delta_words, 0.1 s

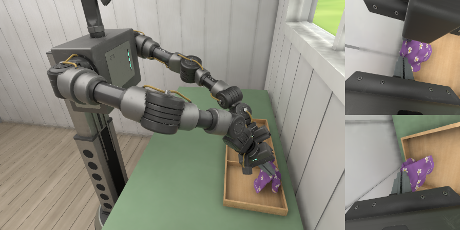R 317 611 551, 64 77 -7, -75 64 19, 2. L 333 611 617, 45 68 -58, -74 64 19, 2. Base. Camera 746, -4 53 85, 100 7 0

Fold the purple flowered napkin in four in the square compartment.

R left 5 down 17 away 1 tipright 1 open 1 L left 4 down 18 away 1 tipright 1 open 1 B500500500
